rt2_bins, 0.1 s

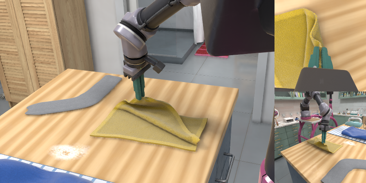R 575 621 76, 27 11 -96, 91 -34 22, 4. Camera -299 209 587, 80 39 -46, 40 -91 -7

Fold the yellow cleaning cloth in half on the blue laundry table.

0 114 134 130 125 119 133 255
